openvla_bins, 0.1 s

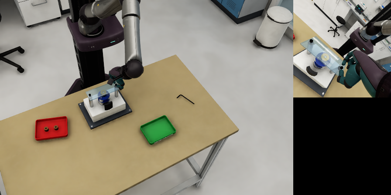R -147 -60 1412, -6 60 80, -62 -65 44, 8, tips 17 30 106, 18 63 108, 7 45 65, -10 42 58, -22 41 52. Base. Camera 1255, 5 -60 -80

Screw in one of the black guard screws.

128 128 128 128 126 125 25 128 128 128 128 128 128 128 128 130 128 128 130 128 128 129 128 128 128
